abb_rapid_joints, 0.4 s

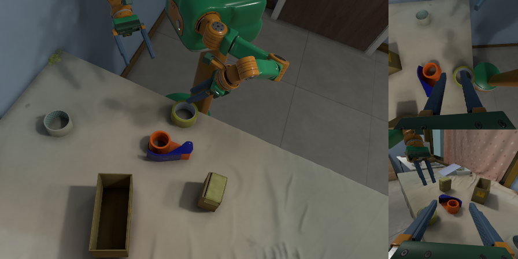R joints 88 24 -82 105 -68 27 -23, 324 164 235, -4 95 -31, 100 4 0, 74. L joints 92 128 -58 116 -50 97 -43, 209 332 205, 40 -36 -84, -67 -74 0, 32. Torso joints 675. Camera 563 816 1014, -33 -39 -86, -90 41 15
T_ROB_R: MoveAbsJ [87.9,23.6,-81.7,105.3,-67.7,27.4,-23.1], vmax, fine, tool0;
T_ROB_R: g_MoveTo 74.0;
T_ROB_L: MoveAbsJ [92.1,128.0,-57.9,115.6,-50.3,97.5,-42.5], vmax, fine, tool0;
T_ROB_L: g_MoveTo 31.8;
Set_torso [674.5];

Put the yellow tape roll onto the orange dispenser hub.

T_ROB_R: MoveAbsJ [88.9,23.3,-81.2,104.9,-67.2,28.0,-22.5], vmax, fine, tool0;
T_ROB_L: MoveAbsJ [91.5,127.0,-56.2,114.5,-49.8,98.6,-41.8], vmax, fine, tool0;
Set_torso [630.1];
